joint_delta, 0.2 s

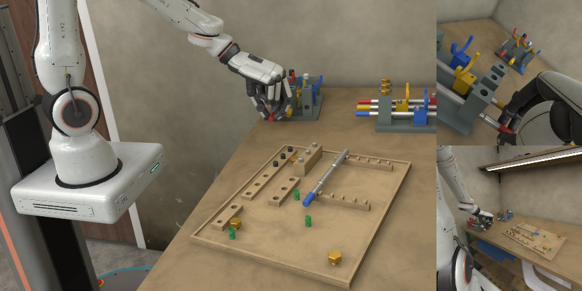R joints -50 3 130 -73 37 88, 461 326 49, 7 1 -100, 100 6 7, 9, tips 21 51 176, 33 80 178, 9 81 178, -15 60 80, -31 59 72. Torso joints 429. Base. Camera 798 -847 541, -36 83 -42, 93 34 -13

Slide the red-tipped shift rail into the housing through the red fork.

R486514486499511506491t502514496i499493497m500493497r500500500l501500500 B500500500
